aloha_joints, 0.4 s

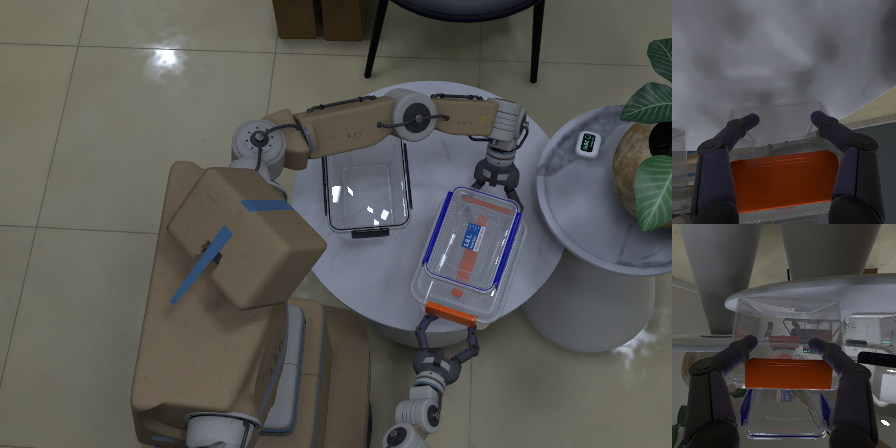R joints 50 15 -73 81 -17 -2 -52, 431 113 63, 25 91 -34, -96 27 0, 60, tips 0 -39 146, 0 37 146. L joints 92 30 -130 30 -47 68 -87, 500 352 41, -8 -58 -81, 96 -25 8, 61, tips 0 40 147, 0 -37 147. Torso joints 187. Camera 368 -532 1945, -9 41 -91, 99 8 -6
[1.610, 0.528, -2.273, 0.522, -0.829, 1.180, -1.514, 0.48, 0.000, 0.040, 0.147, 0.000, -0.037, 0.147, 0.869, 0.260, -1.281, 1.422, -0.292, -0.031, -0.906, 0.48, 0.000, -0.039, 0.146, 0.000, 0.037, 0.146, 0.187]

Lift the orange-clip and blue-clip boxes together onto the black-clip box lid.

[1.605, 0.523, -2.297, 0.500, -0.801, 1.207, -1.496, 0.54, 0.000, 0.043, 0.146, 0.000, -0.042, 0.146, 0.867, 0.273, -1.279, 1.436, -0.294, -0.035, -0.903, 0.54, 0.000, -0.043, 0.146, 0.000, 0.042, 0.147, 0.187]
